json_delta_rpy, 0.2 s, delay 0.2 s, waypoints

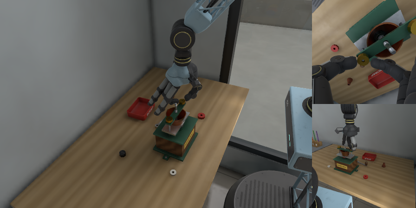R 567 70 189, 1 0 -100, 72 69 0, 26, tips 0 -26 158, 30 119 162, 0 24 160, -30 122 160. Camera 366 763 767, 32 -70 -63, -93 -37 -6

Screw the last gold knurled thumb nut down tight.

{"arm": {"position": {"x": -0.2, "y": -0.6, "z": 0.3}, "rotation": {"roll": 0.0, "pitch": 0.0, "yaw": -0.1}, "grip": 0.09, "thumb": {"thumb_x": 0.0, "thumb_y": 6.5, "thumb_z": 0.0}, "index": {"index_x": 0.0, "index_y": 5.7, "index_z": -5.6}, "middle": {"middle_x": 0.0, "middle_y": -7.9, "middle_z": 0.0}, "ring": {"ring_x": 0.0, "ring_y": 3.5, "ring_z": -3.1}}}
